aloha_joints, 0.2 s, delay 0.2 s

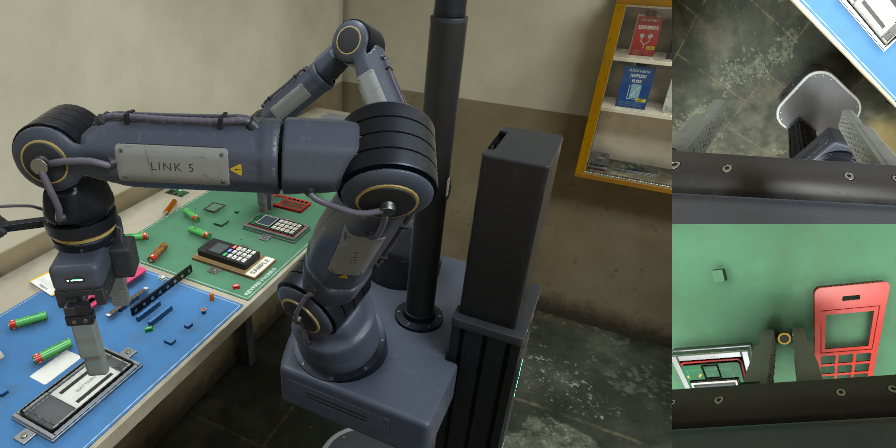R joints 9 37 5 96 -31 50 15, 492 -263 864, 0 0 -100, 0 -100 0, 16. L joints -10 -25 -35 100 -32 92 8, 198 471 1116, 0 0 -100, 58 -82 0, 110. Torso joints 498. Base. Camera -263 790 1535, 40 -77 -49, -89 -46 1
[-0.174, -0.436, -0.604, 1.738, -0.563, 1.612, 0.145, 1.00, 0.164, 0.650, 0.082, 1.668, -0.533, 0.866, 0.258, 0.15, 0.498, 0.000, 0.000, 0.000]

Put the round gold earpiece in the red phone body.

[-0.174, -0.436, -0.604, 1.738, -0.563, 1.613, 0.145, 1.00, 0.161, 0.645, 0.083, 1.667, -0.532, 0.872, 0.259, 0.09, 0.498, 0.000, 0.000, 0.000]
